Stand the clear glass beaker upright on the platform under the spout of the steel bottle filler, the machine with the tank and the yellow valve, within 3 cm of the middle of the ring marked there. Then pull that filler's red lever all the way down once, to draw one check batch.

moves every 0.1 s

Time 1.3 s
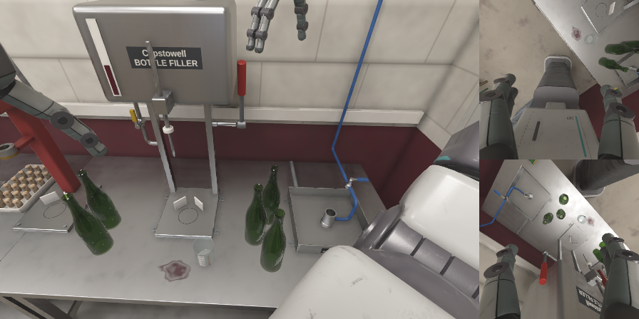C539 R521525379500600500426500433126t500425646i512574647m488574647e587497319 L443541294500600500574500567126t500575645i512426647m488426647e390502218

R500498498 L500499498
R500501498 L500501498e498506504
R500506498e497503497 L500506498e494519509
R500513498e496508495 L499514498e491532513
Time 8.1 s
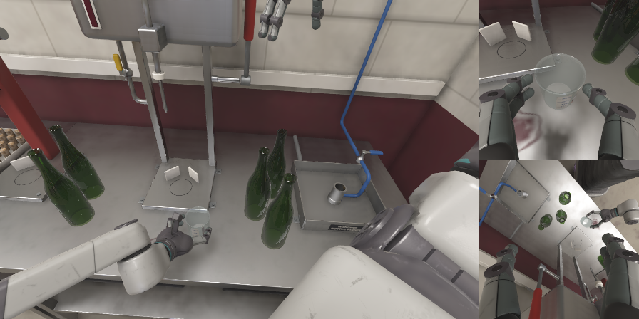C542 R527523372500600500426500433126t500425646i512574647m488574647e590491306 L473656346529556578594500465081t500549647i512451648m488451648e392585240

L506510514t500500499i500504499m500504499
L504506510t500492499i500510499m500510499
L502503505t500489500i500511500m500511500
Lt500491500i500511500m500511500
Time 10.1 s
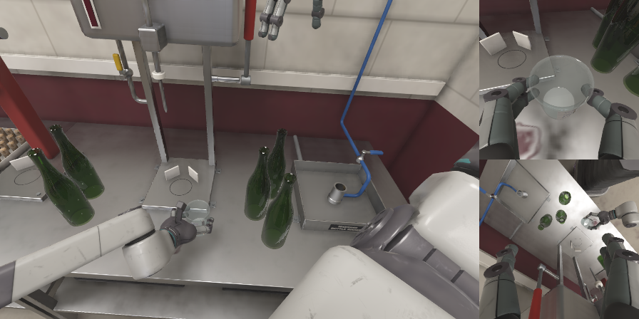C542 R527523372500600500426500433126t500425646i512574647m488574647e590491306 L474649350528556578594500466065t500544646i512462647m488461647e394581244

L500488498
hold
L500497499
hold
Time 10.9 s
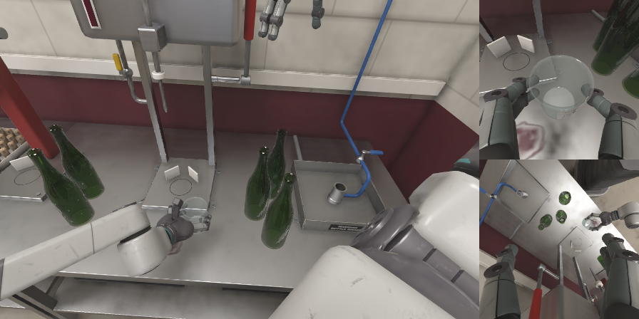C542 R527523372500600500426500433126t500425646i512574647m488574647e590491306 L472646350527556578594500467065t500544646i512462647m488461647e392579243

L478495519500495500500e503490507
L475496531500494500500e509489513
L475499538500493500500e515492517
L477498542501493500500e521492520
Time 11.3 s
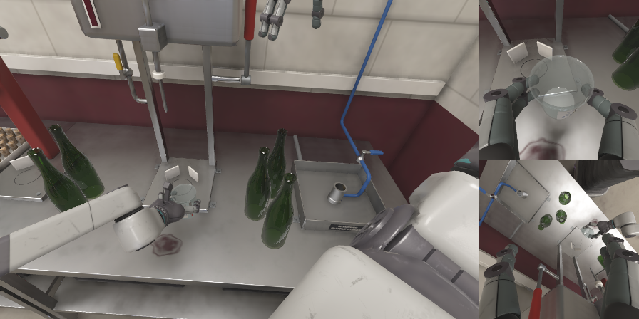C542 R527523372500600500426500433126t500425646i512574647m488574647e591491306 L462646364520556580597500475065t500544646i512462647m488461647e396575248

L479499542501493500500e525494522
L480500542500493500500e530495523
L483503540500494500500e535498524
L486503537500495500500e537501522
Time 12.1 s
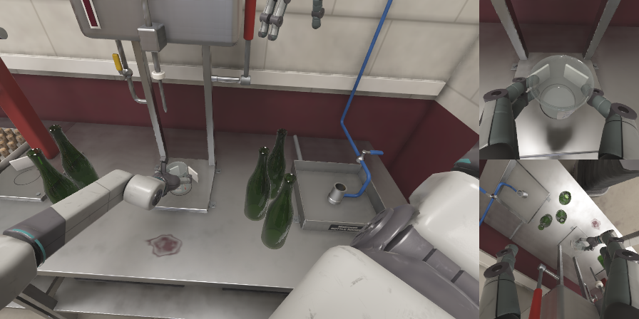C542 R527523372500600500426500433126t500425646i512574647m488574647e590491306 L450651393511556582599500487065t500544646i512462647m488461647e420579261

L498506502
L499505498
L500505497
L501503497
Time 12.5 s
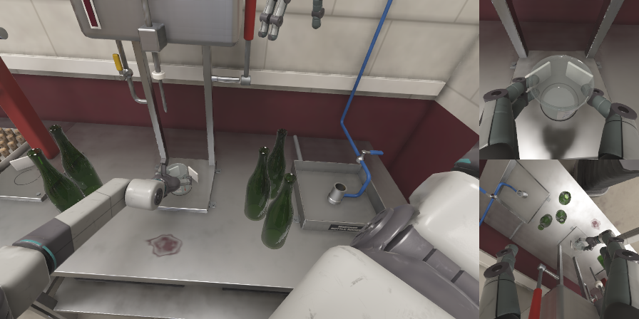C542 R527523372500600500426500433126t500425646i512574647m488574647e590491306 L450654394511556582599500487065t500544646i512462647m488461647e423585261

L501502497
hold
hold
hold
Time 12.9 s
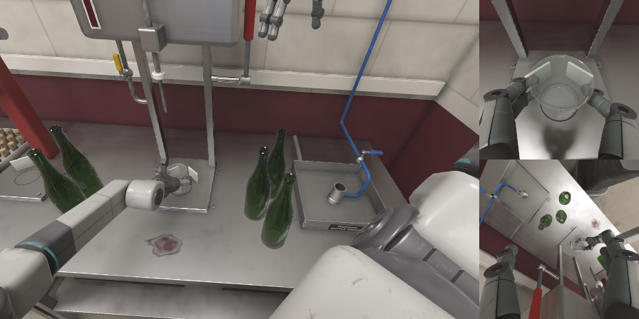C542 R527523372500600500426500433126t500425646i512574647m488574647e590491307 L450654395511556582599500487065t500544646i512462647m488461647e424586261

R501499500501499502500t500503500i500498500m500498500 Lt500482497i500514498m500514498
R504499502503498504500t500508500i500492500m500492500 L501500497t500494500i500505500m500505500
R509500506504497507500t500512500i500488500m500488500 Lt500501500i500499500m500499500
R513502510506496510500t500511500i500489500m500489500 Lt500501500
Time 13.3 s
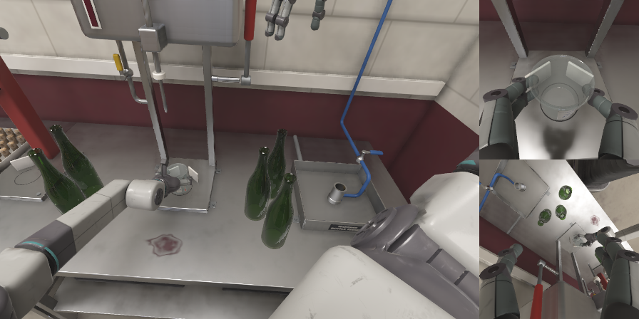C542 R530524374492600504428497431112t500435646i512564647m488564647e595494307 L450654395511556582599500487068t500545646i512460647m488460647e424586261

R516503513508494513500t500508499i500490499m500490499 Lt500501500i500498500m500498500
R517503514509493515500t500506500i500489500m500489500 L501498497t500502500i500498500m500498500
R517504515509493516500t500505500i500489500m500489500 Lt500505500i500493500m500493500
R517504516510493516500t500506500i500488500m500488500 Lt500503500i500495500m500495500
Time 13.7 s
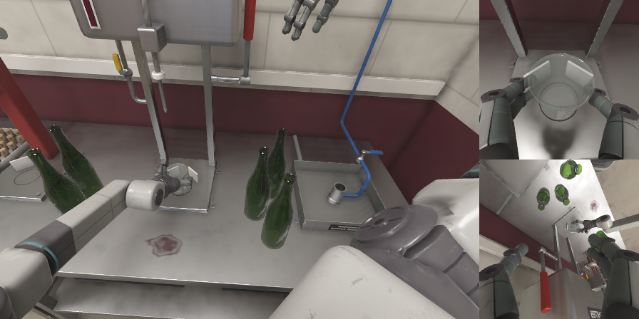C542 R536526381470594514437491423091t500443646i512551647m488551647e607508307 L450654394511556582599500487075t500549646i512456647m488456647e424586261

R516504516510493515500t500507500i500489500m500489500 L500495495t500507500i500491500m500491500
R516504516509493515500t500508500i500489500m500489500 L500493491t500511500i500488500m500489500
R515504517509493515500t500508500i500488500m500488500 L498490485i500488500m500489500
R514504518510493516500t500509500i500490500m500490500 L496487478t500505500e474472497
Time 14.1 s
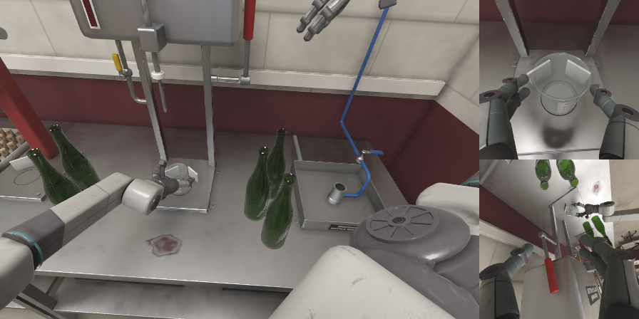C542 R542528389447582523447489416069t500452646i512538647m488538647e617526309 L449652391511556582599500487097t500559646i512444647m488444647e419580261

R513504518509493515500t500509500i500495500m500495500 L494482471e466473491
R513504518509493515500t500509500i500496500m500496500 L490478465
R512504519510494515500t500510500 L487476461
R510503520510493516500t500503499i500495499m500495499 L484474459
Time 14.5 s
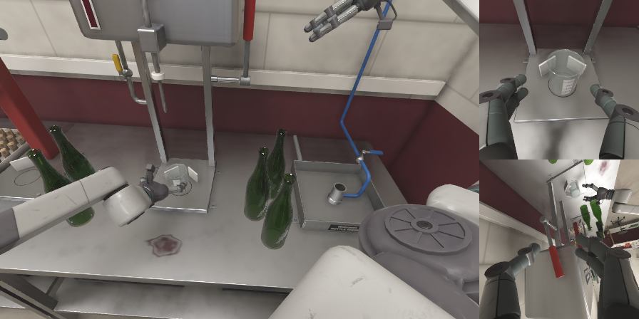C542 R547530398428564527458491410053t500463646i512533647m488533647e622539308 L444643377511556582599500487099t500559646i512442647m488442647e402571254

R508503521509493516500t500512498i500489498m500489498 L482475459
R506504523509493516500t500503500i500501500m500501500 L480476460
R502503523509494515500i500503500m500503500 L480477462
R498502522510493516500 L479477462e472481469
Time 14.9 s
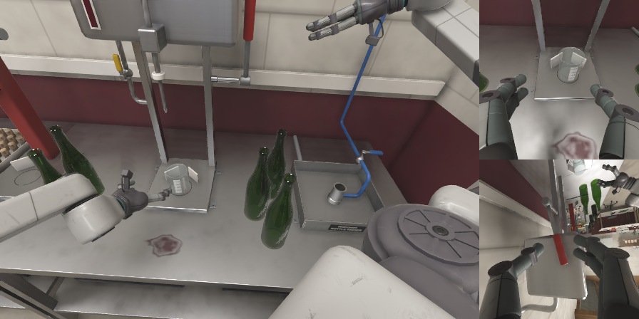C542 R548532409413543525470495405047t500467645i512531646m488531646e622546311 L436634361511556582599500487099t500559646i512442647m488442647e386565240

R492501520510493516500 L479478463e475481469
R486500517510493516500 L480481467e480483472
R482498514509494515500 L483485473e485487477
R480497511509494516500 L487488479500500500500e490489483
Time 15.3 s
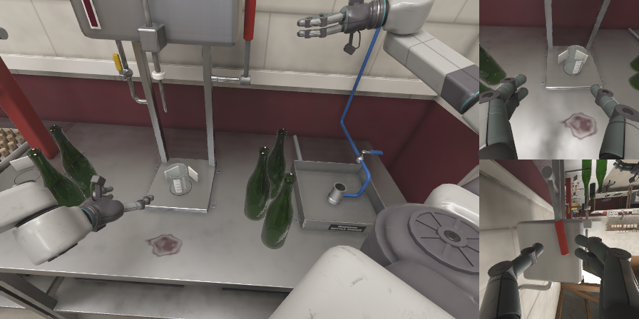C542 R542531416404518520480502402048t500467646i512532646m488532646e619552317 L428626349511556582599500487099t500559646i512442647m488442647e376558227

R479497508509493516500 L491491486
R478497506509493516500 L495494491
R478497504509494515500 L498497495
R479497502508495513500
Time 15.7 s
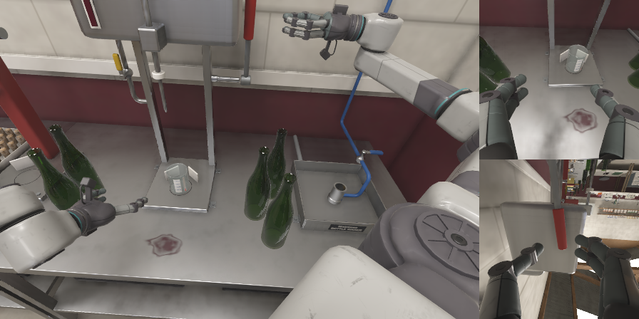C542 R533530419401494511488512401048t500467646i512532646m488532646e616555322 L427625346511556582599500487099t500559646i512442647m488442647e374556223

R483496500507495511500
R485496499506496509500
R489496499504498506500
R491497498 L500498498
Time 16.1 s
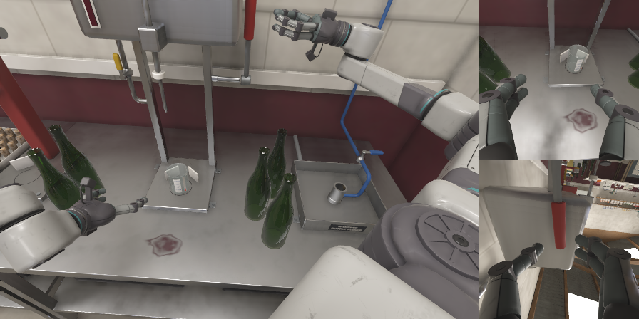C542 R528529420402483505492517402048t500467646i512532646m488532646e613556326 L427625346511556582599500487099t500559646i512442647m488442647e374556223

R496497498
hold
R500498498
hold
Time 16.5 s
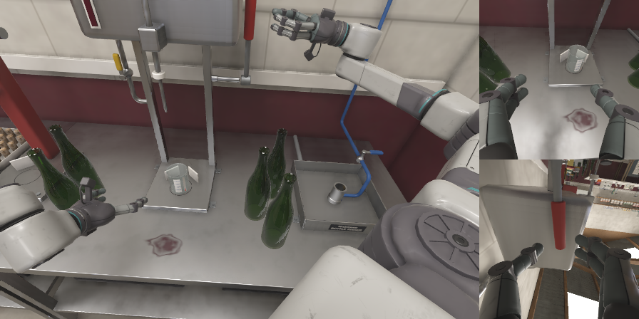C542 R527529420402483506491517402048t500467646i512532646m488532646e613556326 L426624346511556582599500487099t500559646i512442647m488442647e374556223

hold
hold
R500497497
R500496496
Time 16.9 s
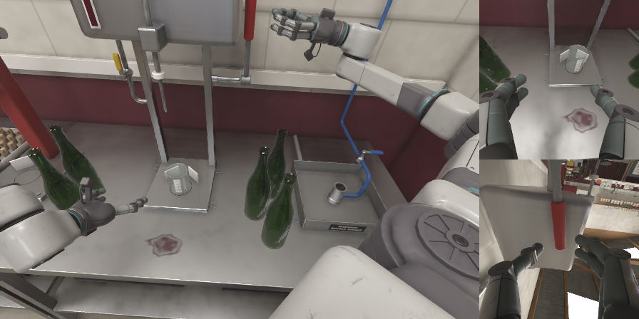C542 R527529420402483506491517402048t500467646i512532646m488532646e613556326 L427624346511556582599500487099t500559646i512442647m488442647e374556223

hold
hold
hold
R496497497
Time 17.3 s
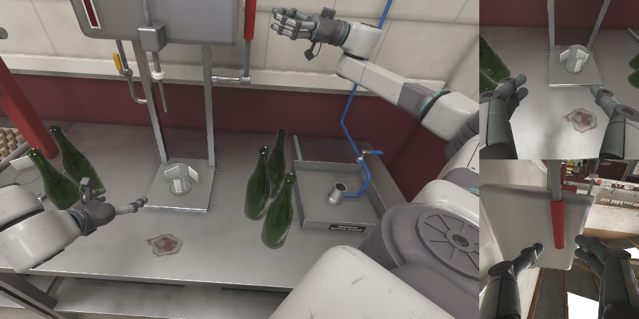C542 R527528419402483506491517402048t500467646i512532646m488532646e613555326 L427624346511556582599500487099t500559646i512442647m488442647e374556223

R491496497
R484494497
R479492497
R475492497
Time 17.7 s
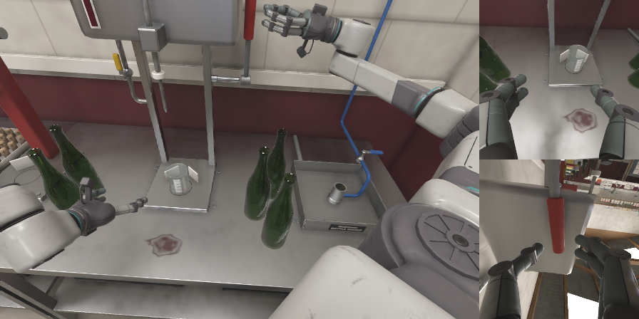C542 R520526419402483505492517402048t500467646i512532646m488532646e611555328 L426624346511556582599500487099t500559646i512442647m488442647e374556223

R475493498t500503500i500498501m500498501
R478494499500501500500t500509500i500492501m500492501
R482494499t500512500i500488500m500488500
R488495498t500512500i500487500m500487500
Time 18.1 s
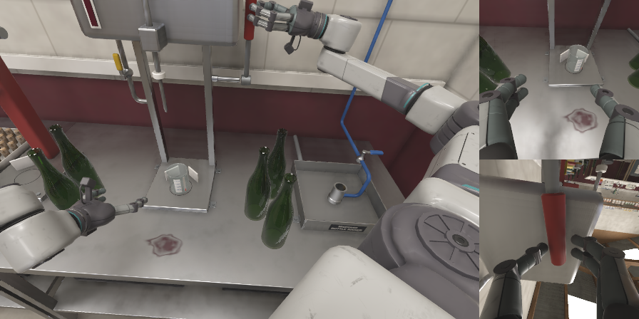C542 R511524419402483506491517402031t500476646i512524647m488524647e609555331 L427625345511556582599500487099t500559646i512442647m488442647e374556223

R493497498t500506500i500494500m500494500
Rt500507497i500496498m500496498
R498498497t500517492i500490495m500490495
Rt500527487i500482492m500481492
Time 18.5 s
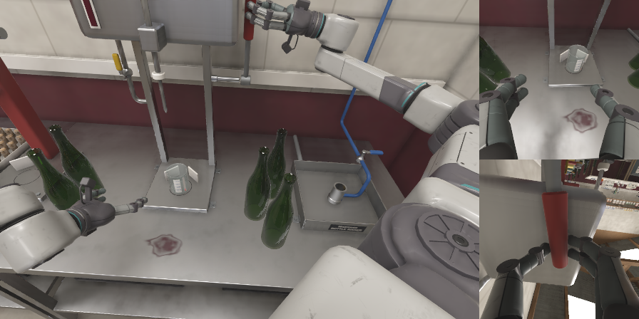C542 R510524419402483506491517402022t500480645i512519645m488520645e608555331 L426624345510556582599500487099t500559646i512442647m488442647e374556223

Rt500527486i500481492m500480492
Rt500528487i500480492m500478492
Rt500527487
hold
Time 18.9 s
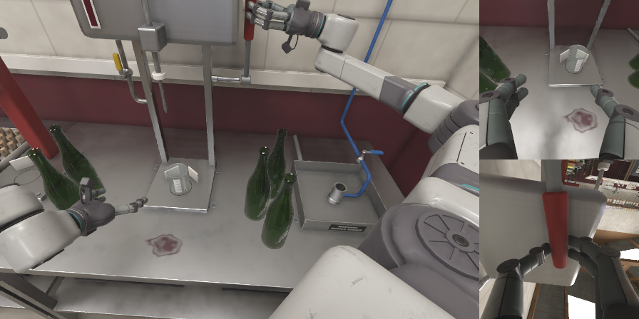C542 R510524419402483506491517402021t500481644i512519645m488519646e608555331 L426624345511556582599500487099t500559646i512442647m488442647e374556223

hold
R499499492503500500500
R499500486506500500500
R499502480510499499500
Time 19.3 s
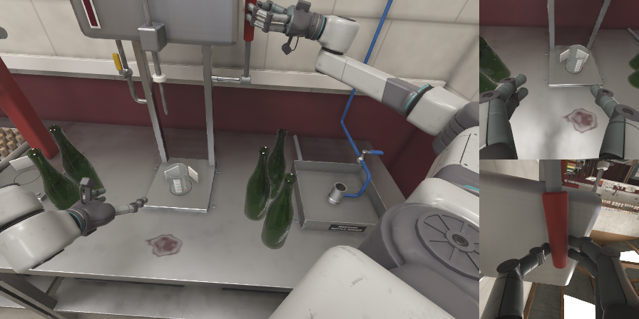C542 R510525416402482506490523403021t500481644i512519645m488519646e609555330 L427624345511556582599500487099t500559646i512442647m488442647e374556222

R498504475513499499500
R498508470516500499500
R498510467518500499500
R498513467519499499500
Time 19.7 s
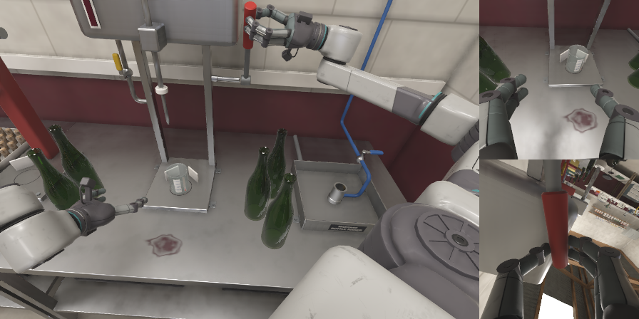C542 R509529405401483501491545411021t500481644i512518645m488519646e615555324 L427624345511556582599500487099t500559646i512442647m488442647e374556223

R498515468520499499500
R498517470519500498500
R498518471519500498500e508506488
R498519473518499499500
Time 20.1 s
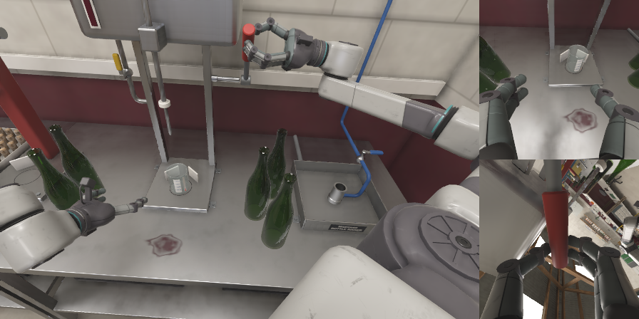C542 R508537394401485497492568427021t500481644i512518645m488519646e619556317 L426624345511556582599500487099t500559646i512442647m488442647e374556223

R498519475517499499500
R498518478516499499500
R498516481514499499500
R498515484512499499500
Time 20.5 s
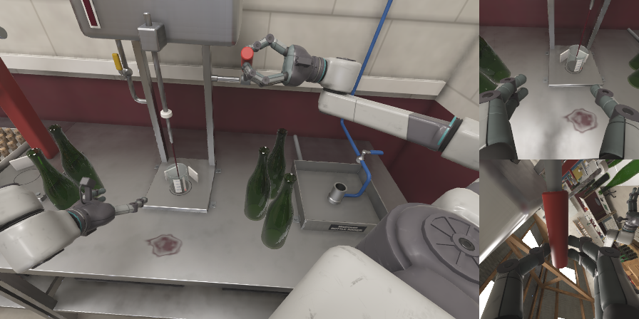C542 R508545386401487494492582443021t500481644i512518645m488519646e622558312 L426624345511556582599500487099t500559646i512442647m488442647e374556222

R498513486510500498500
R499511488508500499500
R499508490507499499500
R498505492505499499500
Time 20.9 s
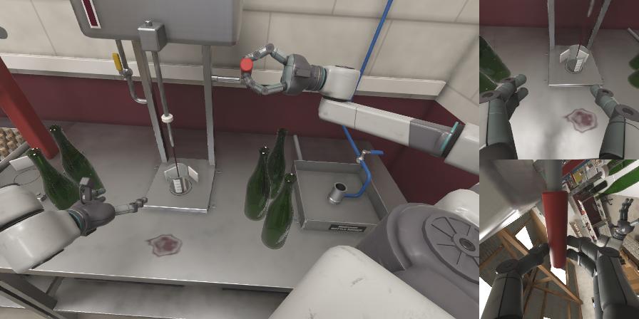C542 R508549384401488493493588453021t500478645i512517645m488516645e623559310 L426624345511556582599500487099t500559646i512442647m488442647e374556222

R498506492503499499500
hold
R498503493t500532485m500485493 L500498498
R497498495498499498500
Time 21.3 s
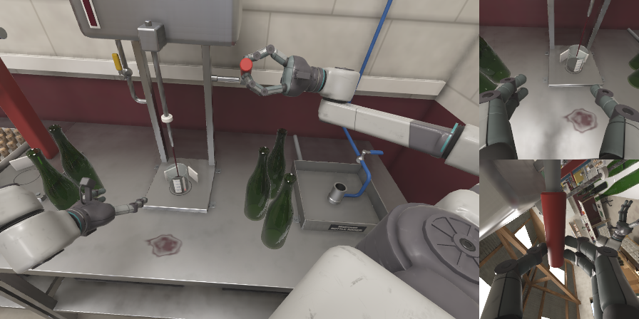C542 R508550384401488493492588454021t500476645i512515645m488513644e623559310 L426625345511556582599500487099t500559646i512442647m488442647e374556222

R498493498495499499500
R498486503491499499500
R498478508487499500500t500531486i500482492m500483493
R498474513484499500500
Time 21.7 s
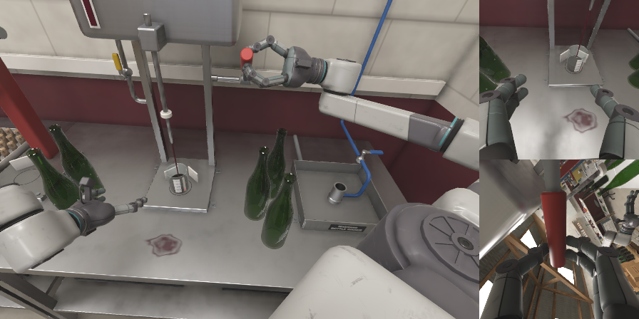C542 R508544387401487494493581441021t500478645i512516645m488515644e622558312 L426624345510556582599500487099t500559646i512442647m488442647e374556222

R499473516482499501500
R499473518481500501500
R499474521480500501500
R499475523480500501500
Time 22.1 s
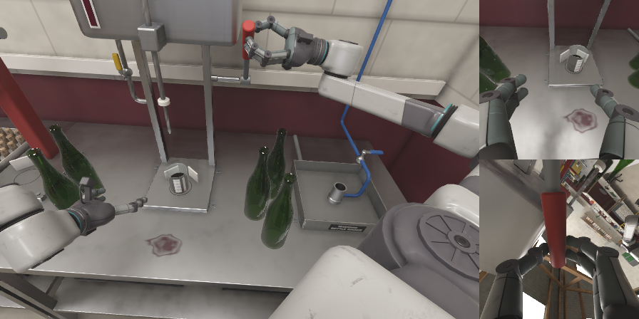C542 R509534397401484498492562422021t500478645i512516645m488515644e619556317 L426624345510556582599500487099t500559646i512442647m488442647e374556223

R499478524481500501500
R499479526480500501500
R499482527480499501500
R499485525482500501500
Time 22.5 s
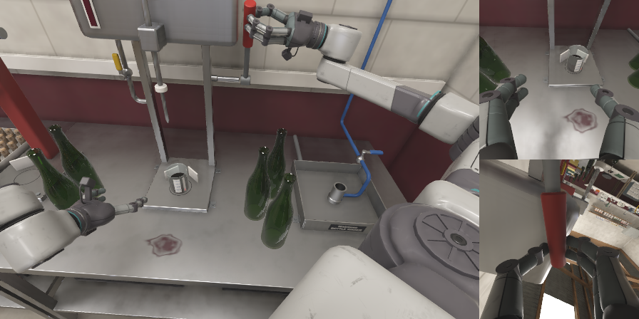C542 R509527409402482502491538408021t500478645i512516645m488515644e614555324 L426624345510556582599500487099t500559646i512442647m488442647e374556223

R499488523484500501500
R499490519487500500500
R499492516489500500500
R499494511491500500500
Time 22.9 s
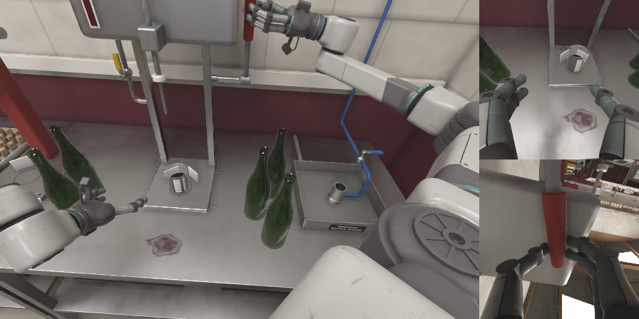C542 R510525417402482505491522403021t500478645i512516645m488515644e609555330 L426624345510556582599500487099t500559646i512442647m488442647e374556223

R499496506494500500500
R498497502497500500500
R498497499
hold
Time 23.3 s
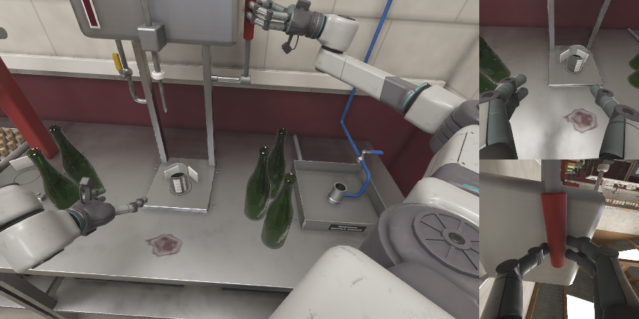C542 R510524419402482506490519402021t500478645i512516645m488515644e608555331 L426624345511556582599500487099t500559646i512442647m488442647e374556223

hold
R499498497t500515494i500490496m500490496
Rt500500501i500499500m500499500
Rt500499500i500501500m500501500
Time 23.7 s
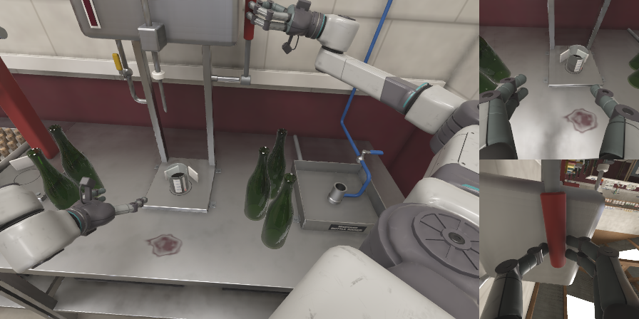C542 R510524419402482506490519402023t500476646i512517645m488516644e609555331 L426624345511556582599500487099t500559646i512442647m488442647e374556223

Rt500499500i500502500m500502500
Rt500499499i500502500m500503500
R499498498t500499499i500503500m500503500
R504498498t500493499i500511500m500511501
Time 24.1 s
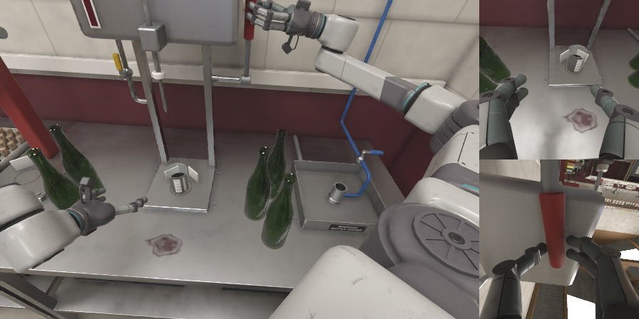C542 R510524419402482506491518402029t500473645i512520645m488519644e609555331 L427624346511556582599500487099t500559646i512442647m488442647e374556223

R510499497t500490500i500512501m500513502
R520501496i500511501
R529503494t500497500m500507501
R535505490t500501500
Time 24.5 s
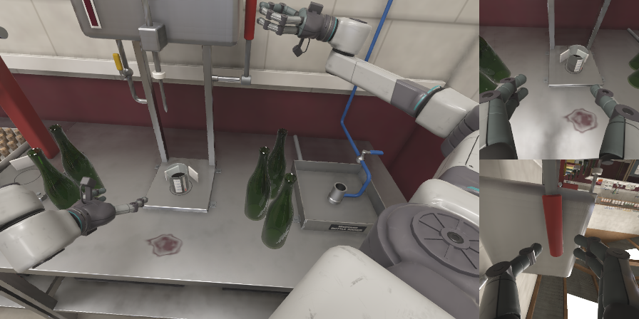C542 R520526417402482506490518402049t500465645i512531646m488531646e612555327 L427624346511556582599500487099t500559646i512442647m488442647e374556223

R538505486e516501481
R536505483e515502480
R532503481m500501500e514502480
R525503482e511500483
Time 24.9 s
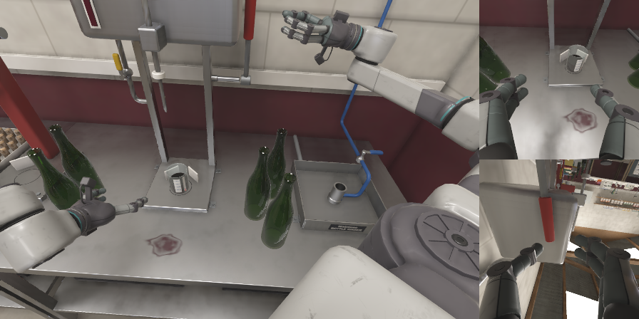C542 R534529411402482506490518402049t500466645i512532646m488532646e619555318 L427624346511556582599500487099t500559646i512442647m488442647e374556223

R519501485e508501487
R512501488
R507500492
hold
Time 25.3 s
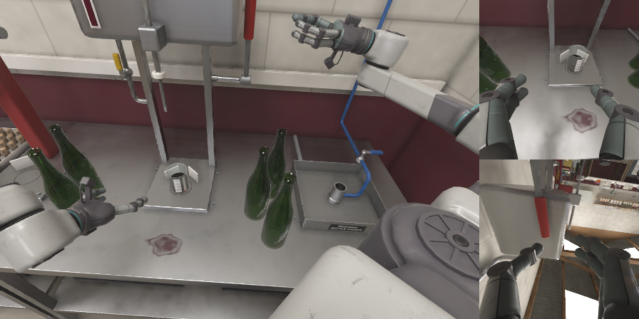C542 R538529407402482506491518402049t500466645i512532646m488532646e622555313 L426624346511556582599500487099t500559646i512442647m488442647e374556223

hold
R500498498
hold
hold
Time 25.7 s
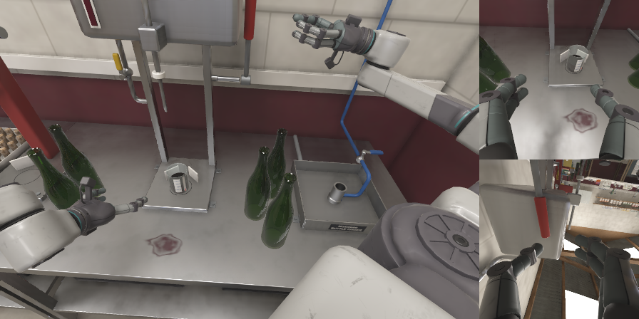C542 R539529407402482506491518402049t500466645i512532646m488532646e622555313 L427624346511556582599500487099t500559646i512442647m488442647e374556223

hold
hold
hold
hold
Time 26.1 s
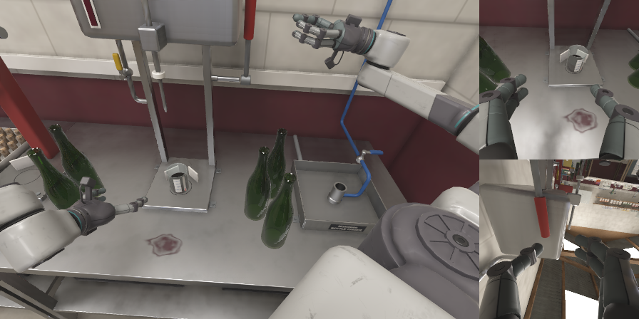C542 R539529407402482506491518402049t500466645i512532646m488532646e622555313 L427624346511556582599500487099t500559646i512442647m488442647e374556223

hold
hold
hold
hold
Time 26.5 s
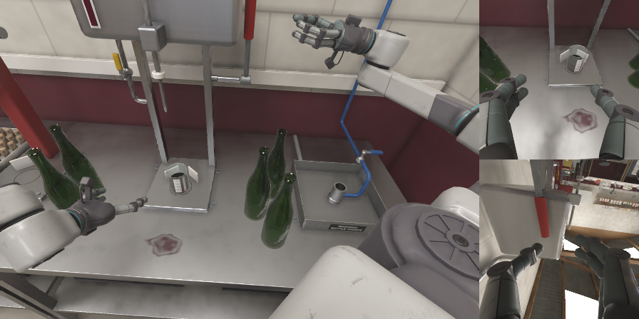C542 R539529407402482506491518402049t500466645i512532646m488532646e622555313 L427624346511556582599500487099t500559646i512442647m488442647e374556223

hold
hold
hold
hold
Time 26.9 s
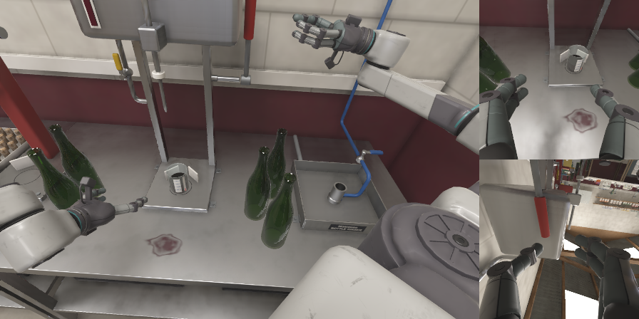C542 R539529407402482506491518402049t500466645i512532646m488532646e622555313 L427624346511556582599500487099t500559646i512442647m488442647e374556223

done
